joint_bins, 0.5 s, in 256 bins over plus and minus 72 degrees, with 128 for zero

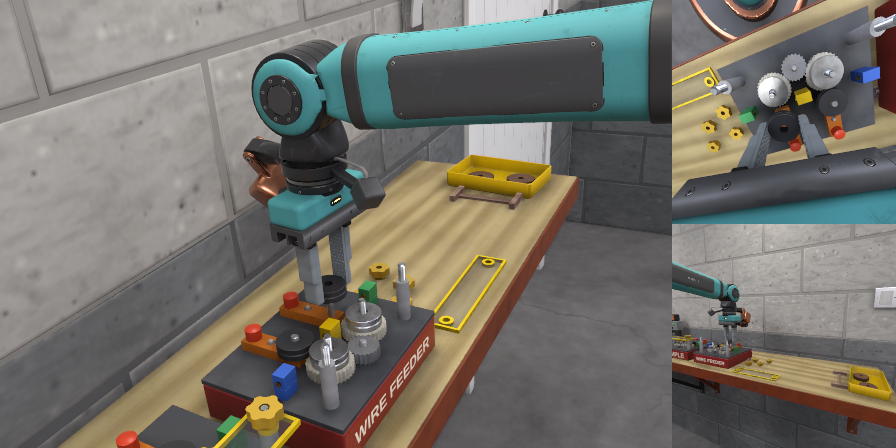R joints 4 -17 112 0 84 8, 485 -34 988, 0 0 -100, 21 98 -1, 40. Camera 177 509 1350, 43 -80 -42, -90 -43 -9

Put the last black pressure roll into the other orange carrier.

128 128 130 128 126 128 3
